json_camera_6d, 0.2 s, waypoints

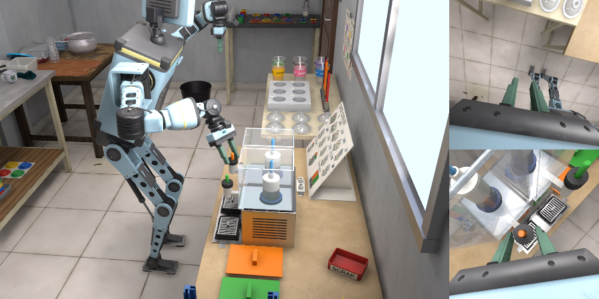R 26 34 1709, 40 91 12, -68 38 -62, 45. L -22 -522 2301, 3 87 50, -13 50 -86, 25. Base. Camera 1109, -3 -87 -50
{"right": {"position": [0.026, 0.034, 1.709], "rotation": [0.613, -0.166, -0.773, -0.682, 0.384, -0.623], "gripper": 0.045}, "left": {"position": [-0.022, -0.522, 2.301], "rotation": [0.991, 0.040, -0.130, -0.133, 0.496, -0.858], "gripper": 0.025}, "base": [0.000, 0.000, 0.000]}

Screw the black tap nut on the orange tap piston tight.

{"right": {"position": [0.026, 0.034, 1.710], "rotation": [0.614, -0.165, -0.772, -0.682, 0.382, -0.624], "gripper": 0.054}, "left": {"position": [-0.022, -0.522, 2.301], "rotation": [0.991, 0.039, -0.131, -0.133, 0.496, -0.858], "gripper": 0.025}, "base": [0.000, 0.000, 0.000]}
